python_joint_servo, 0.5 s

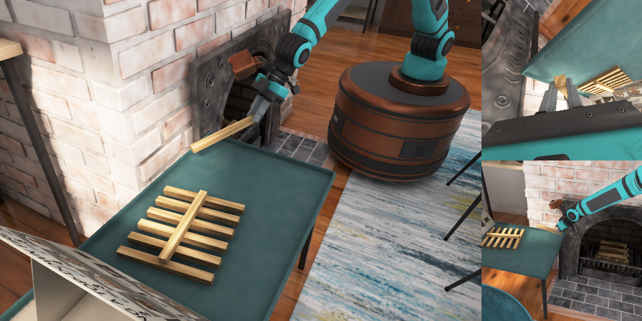R joints 102 39 90 -10 17 12, -167 -969 580, -16 -54 -82, 96 -28 0, 19. Base. Camera 389 -1700 1100, -51 62 -60, 76 65 3
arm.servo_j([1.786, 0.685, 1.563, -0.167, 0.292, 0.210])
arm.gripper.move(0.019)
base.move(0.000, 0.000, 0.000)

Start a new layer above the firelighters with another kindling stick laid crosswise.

arm.servo_j([1.839, 0.587, 1.738, -0.429, 0.251, 0.578])
arm.gripper.move(0.010)
